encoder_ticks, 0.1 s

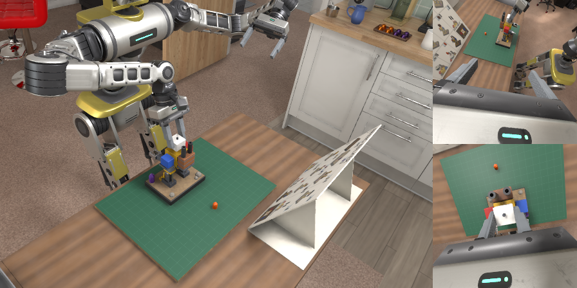R joints 114 45 -113 130 -101 74 89, 395 -152 990, 34 -2 -94, -6 -100 0, 37. L joints 44 64 -10 101 -55 99 -48, 384 271 1142, 3 -80 -59, -100 -4 0, 110. Torso joints 416. Base. Camera 920 -766 1666, -41 65 -64, 79 60 10
3348,2560,767,3525,904,2895,3061,37,2552,2781,1939,3193,1428,3177,1503,110,416,0,0,2048

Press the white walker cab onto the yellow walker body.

3338,2559,762,3526,891,2890,3066,27,2552,2781,1939,3193,1428,3177,1503,110,416,0,0,2048
